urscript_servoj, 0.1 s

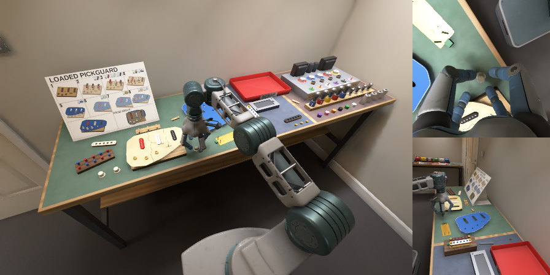R joints 74 -93 65 25 -68 90 -19, 547 68 40, 0 1 -100, -29 96 1, 35, tips 0 -27 157, 36 0 158, 0 27 157, -50 0 157. Torso joints 475. Base. Head -13 47. Camera 18 145 647, 67 -16 -73, -23 -97 0
servoj([1.2960, -1.6290, 1.1311, 0.4385, -1.1928, 1.5649, -0.3402])
rq_move(200)
set_thumb([0.000, -0.027, 0.157])
set_index([0.036, 0.000, 0.158])
set_middle([0.000, 0.027, 0.157])
set_ring([-0.050, 0.000, 0.157])
set_torso([0.475])
set_base([0.000, 0.000, 0.0000])
set_head([-0.2298, 0.8130])

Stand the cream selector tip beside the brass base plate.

servoj([1.2469, -1.5832, 1.0559, 0.5250, -1.1719, 1.5679, -0.3585])
set_index([0.031, 0.000, 0.158])
set_middle([0.000, 0.027, 0.158])
set_ring([-0.038, 0.000, 0.157])
